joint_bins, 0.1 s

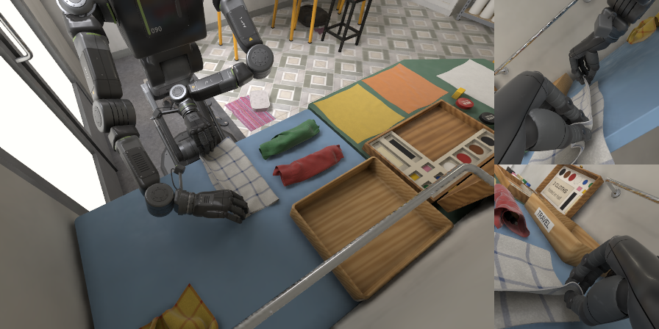R joints 57 11 -27 32 106 -53 -90, 688 -84 28, 32 52 -79, 41 67 61, 0, tips 16 41 122, 21 55 125, 4 56 125, -12 52 122, -27 54 109. L joints 61 5 -108 101 -21 -100 104, 443 -84 29, 64 -3 -77, -77 4 -64, 0, tips 17 -39 127, 22 -52 126, 4 -46 124, -13 -47 122, -27 -49 109. Torso joints 265. Base. Camera 950 -205 663, -50 28 -82, 52 85 -2

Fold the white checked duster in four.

128 128 128 128 128 128 128 1 128 128 128 128 128 128 128 128 128 128 128 128 128 128 128 128 128 128 128 128 128 128 1 128 128 128 128 128 128 128 128 128 128 128 128 128 128 128 128 128 128 128
